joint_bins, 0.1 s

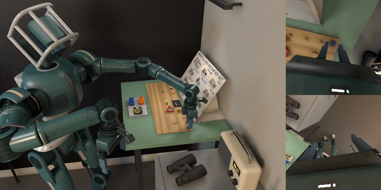R joints 111 43 -97 89 -75 98 -133, 495 -223 260, 0 0 -100, 0 -100 0, 110. L joints 87 29 -107 43 102 -76 45, 617 322 40, 0 0 -100, 54 -84 0, 32. Torso joints 464. Base. Camera 871 -718 904, -38 75 -54, 90 43 -4

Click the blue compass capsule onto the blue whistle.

128 128 128 128 128 128 128 255 126 129 129 130 127 132 128 75 128 128 128 128
